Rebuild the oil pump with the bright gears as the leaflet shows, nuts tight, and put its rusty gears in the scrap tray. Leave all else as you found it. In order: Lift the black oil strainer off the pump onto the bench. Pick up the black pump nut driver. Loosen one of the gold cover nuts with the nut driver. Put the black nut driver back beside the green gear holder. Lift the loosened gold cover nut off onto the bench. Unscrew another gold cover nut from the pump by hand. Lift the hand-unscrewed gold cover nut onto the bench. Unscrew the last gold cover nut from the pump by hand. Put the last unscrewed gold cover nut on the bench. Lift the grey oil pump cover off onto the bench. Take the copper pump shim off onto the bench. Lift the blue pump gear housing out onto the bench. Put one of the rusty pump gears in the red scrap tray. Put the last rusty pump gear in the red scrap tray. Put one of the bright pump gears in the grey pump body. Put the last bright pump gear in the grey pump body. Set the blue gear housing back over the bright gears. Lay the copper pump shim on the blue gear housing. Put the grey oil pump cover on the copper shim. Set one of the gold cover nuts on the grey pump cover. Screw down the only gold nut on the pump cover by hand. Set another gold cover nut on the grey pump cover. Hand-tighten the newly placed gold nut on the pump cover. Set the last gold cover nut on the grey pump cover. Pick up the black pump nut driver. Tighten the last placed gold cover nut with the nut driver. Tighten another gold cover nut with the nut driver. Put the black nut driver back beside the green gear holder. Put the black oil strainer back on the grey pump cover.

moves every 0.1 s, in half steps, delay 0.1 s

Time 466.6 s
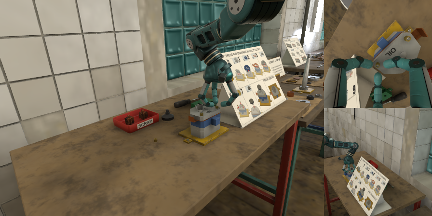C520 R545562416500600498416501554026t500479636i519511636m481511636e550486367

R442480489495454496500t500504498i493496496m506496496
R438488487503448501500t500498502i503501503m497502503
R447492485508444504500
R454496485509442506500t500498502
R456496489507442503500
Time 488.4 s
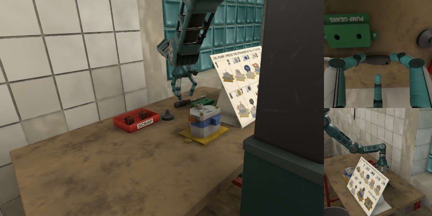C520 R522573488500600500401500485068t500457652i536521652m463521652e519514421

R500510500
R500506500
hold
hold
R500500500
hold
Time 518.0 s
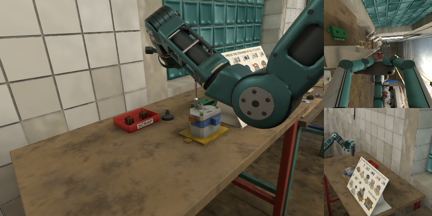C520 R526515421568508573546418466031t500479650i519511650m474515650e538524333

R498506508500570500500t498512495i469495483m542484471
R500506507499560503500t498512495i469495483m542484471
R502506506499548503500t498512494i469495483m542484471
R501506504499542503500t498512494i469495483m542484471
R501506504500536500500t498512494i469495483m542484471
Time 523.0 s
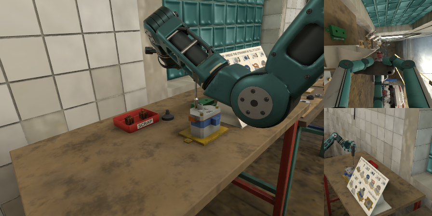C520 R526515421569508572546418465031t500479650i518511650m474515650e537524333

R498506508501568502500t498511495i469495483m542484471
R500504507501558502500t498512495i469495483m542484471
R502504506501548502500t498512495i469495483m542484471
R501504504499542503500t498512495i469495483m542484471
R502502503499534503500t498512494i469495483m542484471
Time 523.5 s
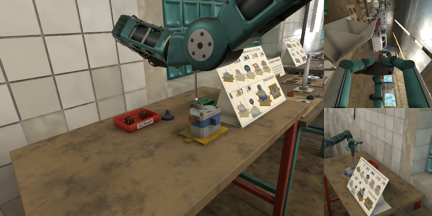C520 R526515422595508532524418448031t500479650i518511650m474515650e523502348

R501494502501516502500t498512494i469495483m542484471
R500490500500492500500t498512494i469495483m542484471
R498492497500472500500t498512494i469495483m542484471
R499496491500460500500t498512494i469495483m542484471
R500498490500452500500t498512494i469495483m542484471
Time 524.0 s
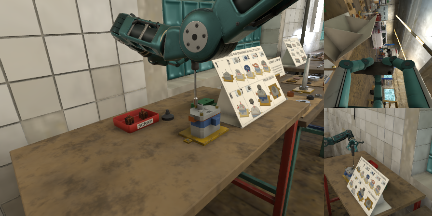C520 R526514422591509540529418450031t500479650i518510650m474515650e525507345

R500498490500444500500t498512494i469495483m542484471
R502498492502434499500t498512495i469495483m542484471
R503498491502426499500t498512495i469495483m542484471
R508498490500418500500t498512495i469495483m542484471
R508496490500414500500t498512494i469495483m542484471
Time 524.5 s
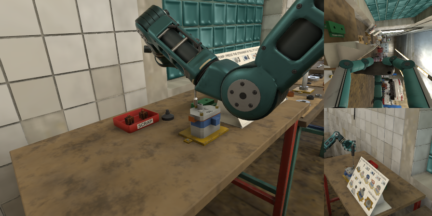C520 R525514421553509584553418476031t500479650i518510650m474515650e544529328

R510496490503412501500t498512494i469495483m542484471
R510496493503412501500t498512494i469495483m542484471
R511498495500412500500t498512494i469495483m542484471
R509498496500412500500t498512494i469495483m542484471
R509498499502412499500t498512494i469495483m542484471
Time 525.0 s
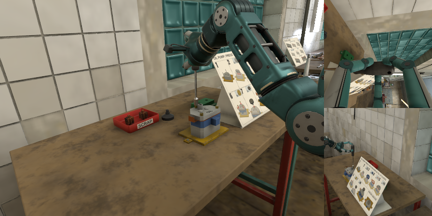C520 R526514419478509597555419520031t500479650i518510650m474515650e566537320

R510498500502412499500t498512495i469495484m542484471
R512498504500410500500t498512495i469495483m542484471
R513498505498414501500t498512495i469495483m542484471
R512498507500422500500t498512494i469496483m542484471
R508502504500448500500t498512494i469496483m542484471
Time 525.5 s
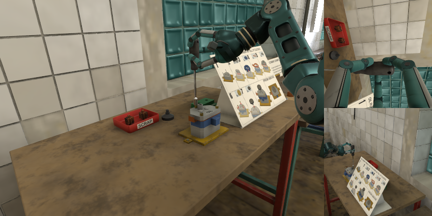C520 R526514418418508557527418551031t500479650i518510650m474515650e576530339

R503508501500480500500t498512494i469496483m542484471
R496510498499518498500t498512494i469496483m542484471
R489508495499550498500t498512495i469496484m542484471
R487504495499572498500t498512495i469496484m542484471
R488500496500584500500t498512495i469496484m542484471
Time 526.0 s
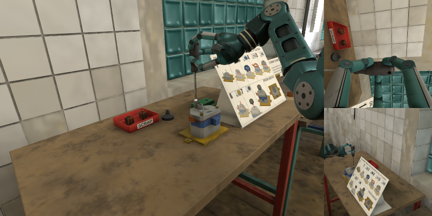C520 R526516418431509571536418545031t500479650i518510650m474515650e573534331

R490500500500588500500t498512494i469496483m542484471
R489500502500590500500t498512494i469496483m542484471
R491500504500590500500t498512494i469496483m542484471
R491500504503590501500t498512494i469496483m542484471
R490500507502590499500t498512495i469496484m542484471
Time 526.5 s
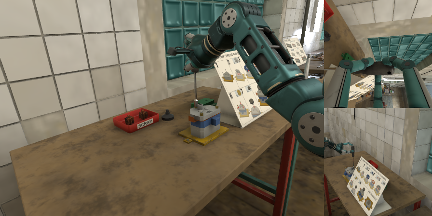C520 R525516420501509600557418507031t500479650i518510650m474515650e562537319

R490498510500590500500t498512495i469496484m542484471
R492498510500592500500t498512494i469496483m542484471
R492498510500590500500t498512494i469496483m542484471
R496498508500584500500t498512494i469496483m542484471
R498496508500574500500t498512495i469496484m542484471
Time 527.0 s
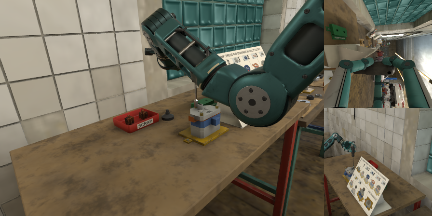C520 R526516421571508570545418464031t500479650i518510650m474515650e537524333

R500496507500566500500t498512495i469496484m542484471
R502498506500556500500t498512495i469496484m542484471
R502500506500546500500t498512494i469496483m542484471
R502500506500538500500t498512494i469496483m542484471
R502496503499530503500t498512494i469496483m542484471
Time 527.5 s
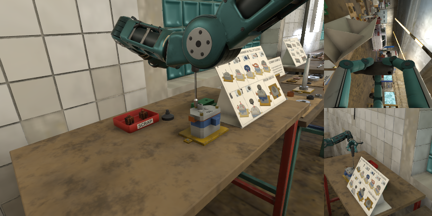C520 R526516422595507530523418447031t500479650i518510650m474515650e523501349

R503490501499512503500t498512495i469496484m542484471
R501488497498498501500t498512495i469496484m542484471
R501494497500494500500t498512495i469496484m542484471
Rt498512494i469496483m542484471
R500500500t498512494i469496483m542484471
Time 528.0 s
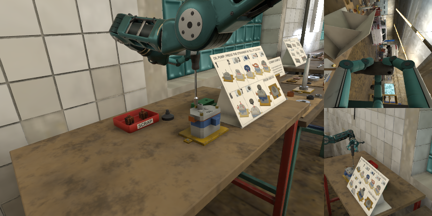C520 R527514422596508526522419446031t500479650i518510650m474515650e522498351

Rt498512494i469496483m542484471
R500500500500492500500t498512495i469496484m542484471
R499500496498474501500t498512495i469496484m542484471
R500500493498460501500t498512495i469496484m542484471
R500500490500452500500t498512494i469496483m542484471
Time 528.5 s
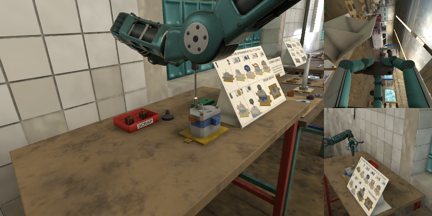C520 R526514422591509541530418451031t500479650i518510650m474515650e526508345

R502498492502442499500t498512494i469496484m542484471
R502500492502434499500t498512494i469496484m542484471
R503498491500426500500t498512495i469496484m542484471
R506498491500418500500t498512495i469496484m542484471
R509496489502414499500t498512494i469496483m542484471
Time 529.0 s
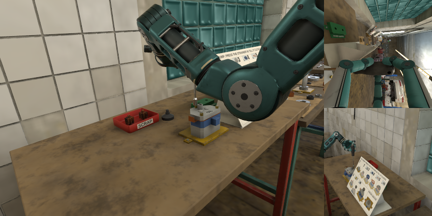C520 R525514421551510585554419478031t500479650i518510650m474515650e545530328

R510496490502412499500t498512494i469496484m542484471
R510496493502412499500t498512494i469496484m542484471
R509498496500412500500t498512495i469496484m542484471
R509498496500412500500t498512495i469496484m542484471
R511498498501412502500t498512495i469496484m542484471
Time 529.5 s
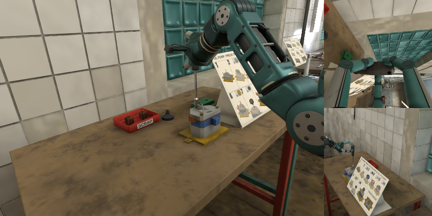C520 R526514419477510597554419521031t500479650i518510650m474515650e566537320

R510498500501410502500t498512494i469496484m542484471
R512498504500412500500t498512494i469496484m542484471
R513498505500416500500t498512494i469496484m542484471
R512498507500424500500t498512494i469496483m542484471
R508502504500450500500t498512495i469496484m542484471
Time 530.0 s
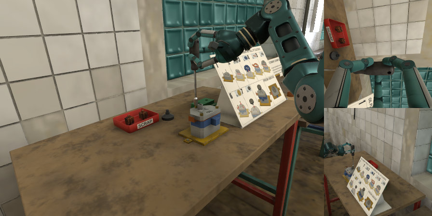C520 R526514418421509561530419550031t500479650i518510650m474515650e575533334

R501508502500482500500t498512495i469496484m542484471
R495512496499522498500t498512495i469496484m542484471
R489506495501552497500t498512494i469496484m542484471
R488506493499574498500t498512494i469495483m542484471
R487508499497586499500t498512494i469495483m542484471
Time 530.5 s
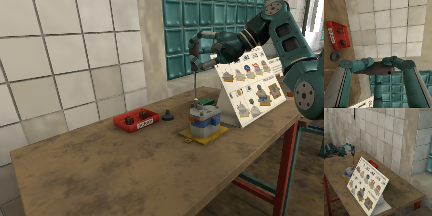C520 R526515418431508572536418545031t500479650i518511650m474515650e573534331

R489508502497590499500t498512494i469496483m542484471
R491508504497592499500t498512494i469495483m542484471
R491508504498592501500t498512494i469495483m542484471
R491508504500592500500t498512494i469495483m542484471
R490508507500592500500t498512494i469495483m542484471
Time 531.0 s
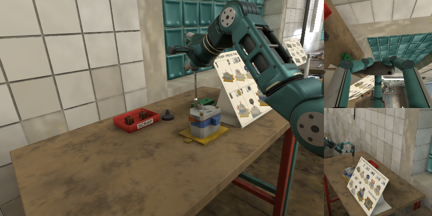C520 R525515420502508600557418506031t500479650i518511650m474515650e561537320

R491506508498592501500t498512494i469495483m542484471
R492506510498590501500t498512495i469495483m542484471
R494506509498590501500t498512495i469495483m542484471
R496506508500584500500t498511495i469495483m542484471
R496506508500578500500t498512494i469495483m542484471
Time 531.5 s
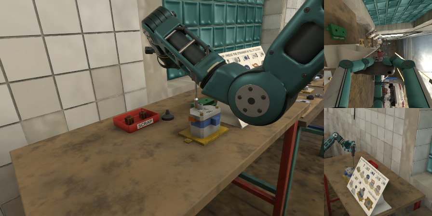C520 R526515422571508570545418464031t500479650i518511650m474515650e537523334

R498506508498568501500t498512494i469495483m542484471
R499504506499556503500t498512494i469495483m542484471
R501504504499546503500t498512494i469495483m542484471
R501504504501542502500t498512494i469495483m542484471
R502500503501530502500t498512494i469495483m543484471
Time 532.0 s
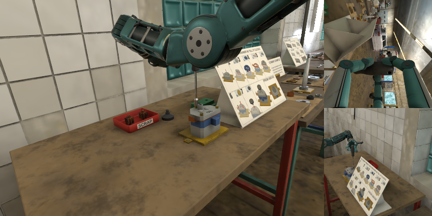C520 R527515422595508530523418447031t500479650i518511650m474515650e523500349

R500492500501510502500t498512494i469495483m542484471
R499490498499486503500t498512495i469495483m543484471
R497492495498468501500t498512494i469496483m542484471
R500496490500458500500t498512494i469496483m542484471
R500498490502450499500t498512494i469496483m542484471
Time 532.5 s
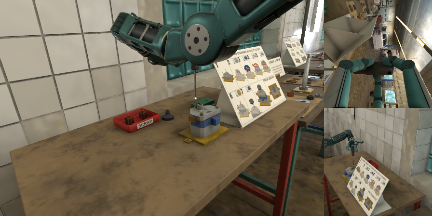C520 R526514422590509542531418451031t500479650i518510650m474515650e526509344

R502500492502440499500t498512494i469496483m542484471
R502500492500432500500t498512495i469496484m542484471
R506498491500424500500t498512495i469496484m542484471
R508496490502416499500t498512495i469496484m542484471
R509496489502412499500t498512494i469496483m542484471
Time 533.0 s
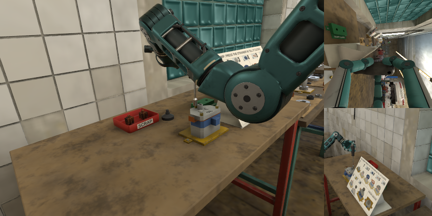C520 R525515421549510587554418479031t500479650i518510650m474515650e546530327

R509496492502412499500t498512494i469496483m542484471
R510496493500412500500t498512494i469496483m542484471
R509498496500412500500t498512494i469496483m542484471
R511498498500412500500t498512495i469496484m542484471
R510498500501412502500t498512495i469496484m542484471
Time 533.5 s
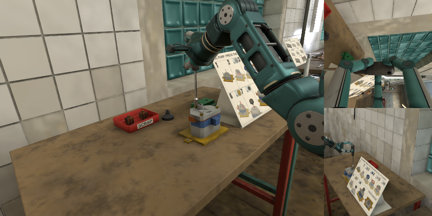C520 R526514419474510596553419523031t500479650i518510650m474515650e567537320

R510498500501412502500t498512494i469496483m542484471
R512498504500412500500t498512494i469496483m542484471
R513498505500416500500t498512494i469496483m542484471
R512498507500428500500t498512495i469496484m542484471
R505504504500458500500t498512495i469496484m542484471
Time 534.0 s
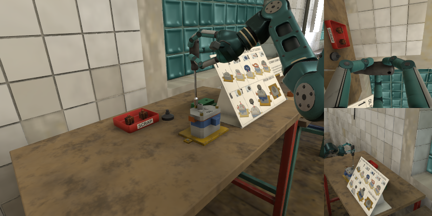C520 R527514418416508554526419552031t500479650i518510650m474515650e576530340

R500508500500490500500t498512495i469496484m542484471
R492510496499528498500t498512494i469496483m542484471
R489506495501558497500t498512494i469496483m542484471
R488506496499578498500t498512494i469495483m542484471
R489508498497586499500t498512494i469495483m542484471
